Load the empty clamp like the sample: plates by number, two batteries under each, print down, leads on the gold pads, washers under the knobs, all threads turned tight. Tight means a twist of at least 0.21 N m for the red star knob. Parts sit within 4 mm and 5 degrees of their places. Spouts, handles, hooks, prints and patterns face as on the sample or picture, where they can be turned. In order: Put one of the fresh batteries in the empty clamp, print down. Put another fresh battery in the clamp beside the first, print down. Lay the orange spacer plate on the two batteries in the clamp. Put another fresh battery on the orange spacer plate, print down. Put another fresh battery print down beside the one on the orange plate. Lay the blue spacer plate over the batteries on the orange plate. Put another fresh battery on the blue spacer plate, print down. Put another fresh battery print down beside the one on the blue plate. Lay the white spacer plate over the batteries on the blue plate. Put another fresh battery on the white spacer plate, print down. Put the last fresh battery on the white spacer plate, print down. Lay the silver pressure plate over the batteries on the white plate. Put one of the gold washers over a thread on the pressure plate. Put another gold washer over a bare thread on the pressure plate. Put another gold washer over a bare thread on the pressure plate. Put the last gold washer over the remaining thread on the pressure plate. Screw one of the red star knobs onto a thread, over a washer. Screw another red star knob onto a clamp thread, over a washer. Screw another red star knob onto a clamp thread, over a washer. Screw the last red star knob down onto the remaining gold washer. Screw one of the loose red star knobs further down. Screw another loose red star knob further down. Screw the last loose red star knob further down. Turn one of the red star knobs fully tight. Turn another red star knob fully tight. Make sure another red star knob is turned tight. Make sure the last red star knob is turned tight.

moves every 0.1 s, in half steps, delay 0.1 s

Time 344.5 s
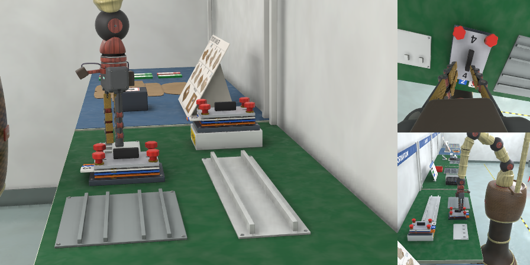C512 R448587661499600499545499411036e426416654

R457498519500384502500
R467498512500386502500
R479498507502386500500
R488502503502384500500
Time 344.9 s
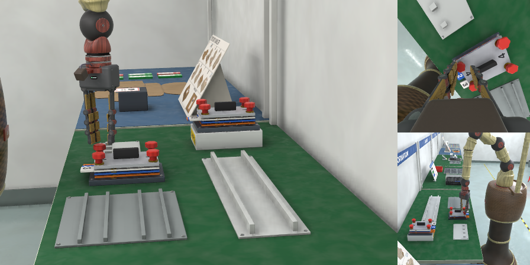C512 R439587665500600498596500473036e423415659

R494506500500384500500
R496510500500384500500
R494510498500386500500
R494510498500386500500
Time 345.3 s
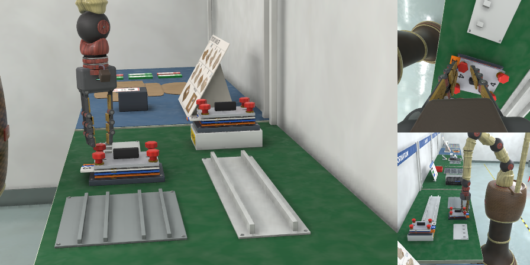C512 R438588666501600499585500553036e424416661

R496510498502386500500
R496506498502392500500
R496504498500430498500
R496498498500472498500
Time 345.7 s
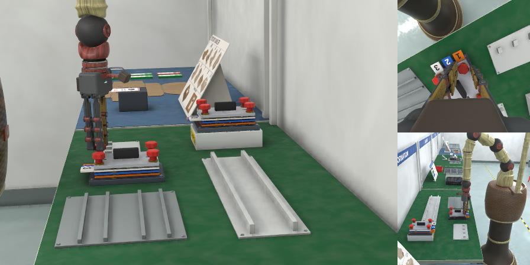C512 R438590666500600500521500598036e426418661

hold
hold
R498500498500502500483
R498500498
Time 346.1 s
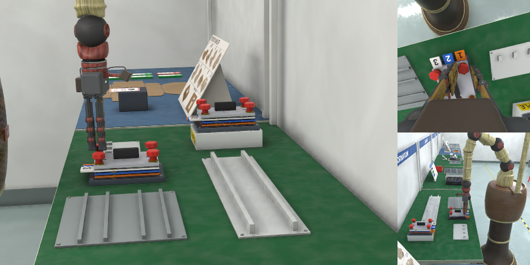C512 R438590666501600500508500600036e425418661

hold
hold
hold
hold
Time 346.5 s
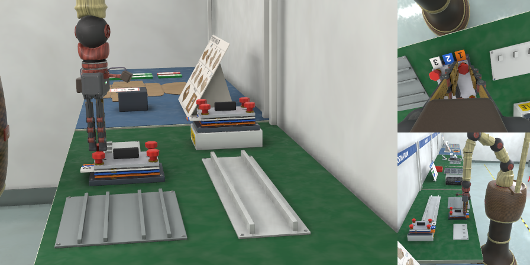C512 R438591666501600499509500600030e425418661

hold
hold
R496498498500508500500
R496498498500546500500
